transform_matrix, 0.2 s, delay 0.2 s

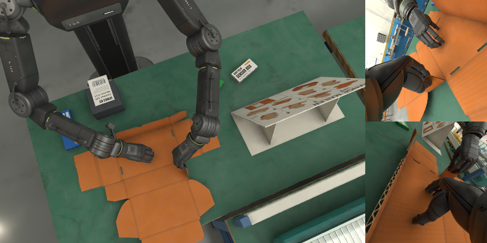R 528 -25 814, 2 1 -100, 41 91 2, 72, tips 13 -3 104, 18 80 105, 3 82 105, -10 81 102, -24 82 89. L 625 114 863, 32 0 -95, -2 100 -1, 0, tips 14 -34 102, 19 -43 104, 4 -45 104, -11 -46 102, -24 -47 92. Base. Camera 801 36 1927, -28 12 -95, 38 93 0
right matrix: -0.914 0.405 0.017 0.528 0.405 0.914 0.010 -0.025 -0.012 0.016 -1.000 0.814; gripper: 0.072; thumb: 0.013 -0.003 0.104; index: 0.018 0.080 0.105; middle: 0.003 0.082 0.105; ring: -0.010 0.081 0.102; little: -0.024 0.082 0.089
left matrix: -0.947 -0.022 0.321 0.625 -0.024 1.000 -0.001 0.114 -0.321 -0.008 -0.947 0.863; gripper: 0.000; thumb: 0.014 -0.034 0.102; index: 0.019 -0.043 0.104; middle: 0.004 -0.045 0.104; ring: -0.011 -0.046 0.102; little: -0.024 -0.047 0.092
base: 0.000 0.000 0.000

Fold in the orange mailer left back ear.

right matrix: -0.915 0.404 -0.003 0.526 0.404 0.915 -0.007 -0.028 0.000 -0.007 -1.000 0.795; gripper: 0.057; thumb: 0.013 0.014 0.105; index: 0.018 0.081 0.105; middle: 0.004 0.066 0.107
left matrix: -0.905 0.061 0.420 0.606 0.057 0.998 -0.021 0.116 -0.421 0.005 -0.907 0.859; thumb: 0.017 -0.057 0.090; index: 0.016 -0.030 0.098; middle: 0.003 -0.040 0.101; ring: -0.011 -0.042 0.101; little: -0.023 -0.046 0.092
